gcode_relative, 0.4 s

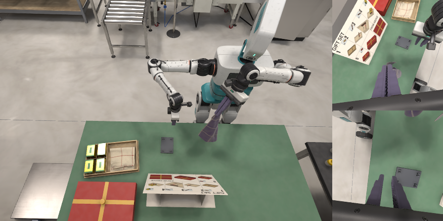R 321 -421 972, 0 0 -100, 100 0 0, 22. L 410 -204 1238, 25 -32 -91, -86 -51 -6, 2. Base. Camera 894 -489 2017, -53 1 -84, -1 100 2

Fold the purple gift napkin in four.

T2 G91 G1 X3.0 Y10.1 Z-12.9 A2.1 B1.5 C0.1 S5.5
